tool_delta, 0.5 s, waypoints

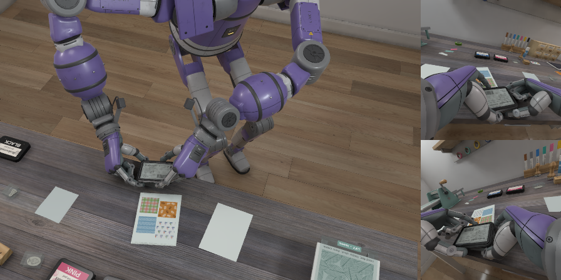R -175 865 565, 76 62 -22, -28 0 -96, 29, tips 15 16 124, 15 75 125, 6 45 63, -10 43 55. L -126 843 559, -70 71 7, 10 0 99, 44, tips 16 -6 124, 15 -86 125, 6 -44 66, -10 -42 58. Camera 878, 0 78 62, 100 0 0

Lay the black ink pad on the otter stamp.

R500500500500500500485t502530492i504472492m500500500r500500500 L499500502500500500485t499494500i500506500m500500500r500501501
